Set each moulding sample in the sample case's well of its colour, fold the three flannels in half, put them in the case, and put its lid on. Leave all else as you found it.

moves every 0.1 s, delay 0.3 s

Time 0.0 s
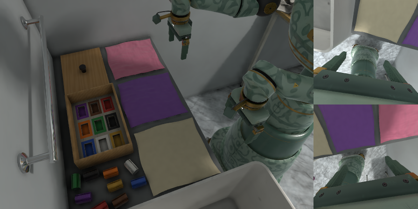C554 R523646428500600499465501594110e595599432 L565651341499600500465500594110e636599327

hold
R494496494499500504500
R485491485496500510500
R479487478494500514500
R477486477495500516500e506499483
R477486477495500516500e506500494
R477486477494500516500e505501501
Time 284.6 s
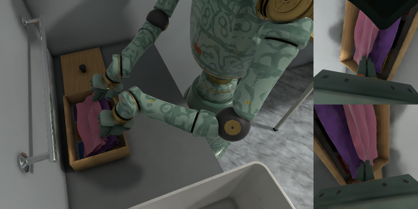C554 R439676387441581495423442474003e503631455 L452676347442581491577558525002e552625327

L501500499
hold
hold
R501499501501500498510 L502500499500500497510
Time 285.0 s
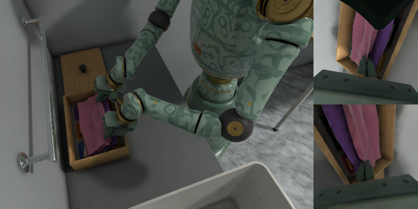C554 R441679388441580495423441474003e505633456 L454679347442581490577559526002e554627328

R502499501502500495514 L503500499501500495515
R503499501502500493500 L503499501502500493500
R504499501503500491505 L505499502503500492505
R506499501503500490500 L506498503503500491500
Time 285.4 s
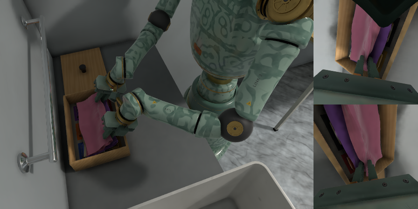C554 R442679388442582496422443474017e505633456 L455679347444582491579556526017e554626327

R507498501503500490500 L506498502503500490500
R506498502503500490500 L506498502503500490500
R505498502503500491500 L505497502503500490500
R505495502503500493500 L505495502503500492500
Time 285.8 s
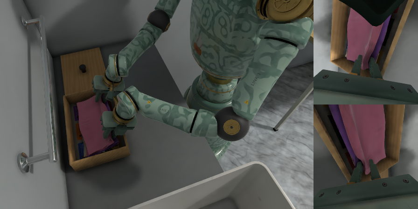C554 R444679388454589499415456472022e504631453 L457678348455589494585545528022e551625327

R505492502503500494500 L504491502502500494500
R505485501502500495500 L505486502502500495500
R505480501501501496505 L505481502501500496504
R506477503501501497500e500499498 L507477501501500497500
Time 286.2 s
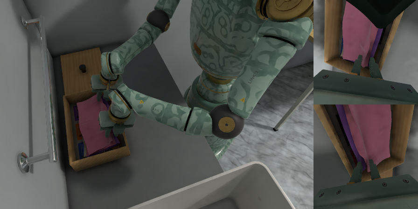C554 R446677389466594504410469470022e504628449 L459676348468595498590531530022e546622328

R510476503501500498505e499500501 L509475503501500498500
R514478505501500498500e503503503 L514478505500500498500
R518482506e505505504 L518482506500500498500
R512490504e495503509 L513490504
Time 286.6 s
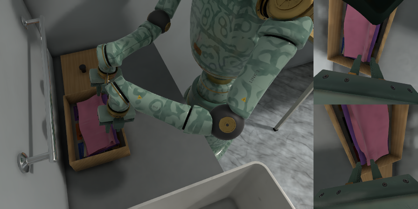C554 R448669390471595505408473470028e504627447 L462669349472596500591527530026e546620326

R504497501e482496513 L504497501501500499503
Re475491515
Re473488515 L500500501500500500500
Re472486515
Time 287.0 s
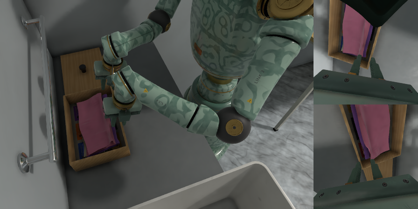C554 R454662392472596505408475470028e504629450 L467662351474596500592525531026e548618322

Re472482514
Re473479512
Re474476510
R508497503e480482511 L508497503
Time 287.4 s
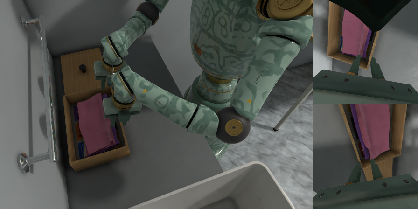C554 R454662392472596506408475469028e490622457 L467662351474597501592525531029e548618322

R521492508e487491513 L521492507
R524491508500500499500 L524491507
R514495504 L514495504
L503499501500500499500
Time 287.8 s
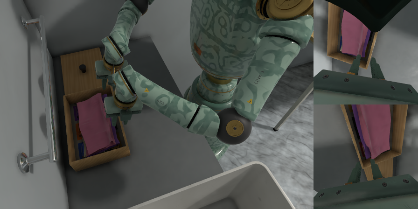C554 R456662393472596506408475470028e483615461 L469662352474597501592525531029e548618322

hold
hold
hold
R499499500498501499500
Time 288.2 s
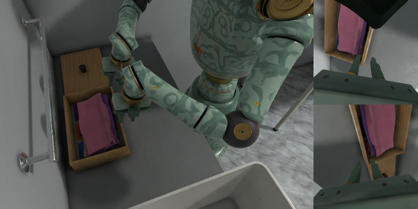C554 R461660394473596506408475470028e481615463 L474660353474597500592525531029e552617319

R495499499495504497500e502504504
R491498498491507495500e504508506
R486498499488510493500e506512509
R480499502486513493500e507514511
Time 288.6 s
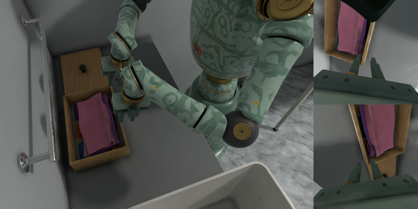C554 R461660394474596504407476471028e481615464 L474660353474597500592524531029e552617319

R473500507484515493500e509516514
R467502514483518493500e511517517
R461505523483520494500e513518518
R457508532484522496500e514519520
